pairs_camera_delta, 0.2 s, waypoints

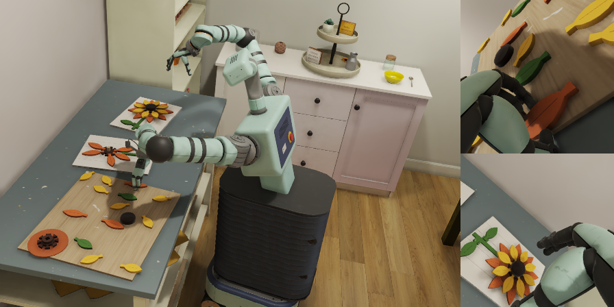R -220 -354 2052, -10 83 56, -94 -26 23, 81, tips 13 -10 103, 18 89 104, 3 90 105. L -356 128 1842, -10 83 54, 9 -54 84, 18, tips 14 -17 90, 14 -58 91, 5 -37 59. Base. Camera 1173, 10 -82 -56

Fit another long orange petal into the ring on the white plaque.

R: position x=+0 y=+0 z=+0 rotation rx=+0.1 ry=+0.0 rz=+0.1 thumb thumb_x=+0 thumb_y=+0 thumb_z=+0 | L: position x=+0 y=+0 z=+0 rotation rx=+0.1 ry=+0.0 rz=-0.1 grip=-3 thumb thumb_x=+0 thumb_y=-2 thumb_z=-1 index index_x=+0 index_y=+4 index_z=+0 middle middle_x=+0 middle_y=+0 middle_z=-3 | base forward=+0 left=+0 turn_left=+0.0
